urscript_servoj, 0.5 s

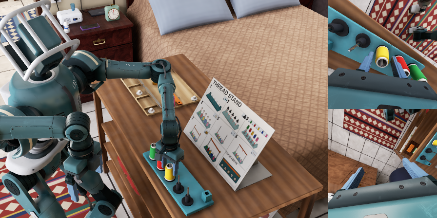R joints -21 137 34 99 -47 87 -149, 414 -290 369, 0 0 -100, 0 100 0, 110. L joints 88 31 -103 92 88 -76 134, 483 127 74, 0 0 -100, -95 31 0, 49. Torso joints 372. Base. Camera 953 -899 1220, -35 72 -60, 90 43 0
servoj([-0.3636, 2.3940, 0.5859, 1.7355, -0.8145, 1.5126, -2.6036]) # right
rq_move(0) # right
servoj([1.5381, 0.5426, -1.7957, 1.6065, 1.5297, -1.3325, 2.3324]) # left
rq_move(140) # left
set_torso([0.372])
set_base([0.000, 0.000, 0.0000])

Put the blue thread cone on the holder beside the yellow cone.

servoj([1.5647, 0.5537, -1.7762, 1.6239, 1.5507, -1.3652, 2.3330]) # left
rq_move(129) # left
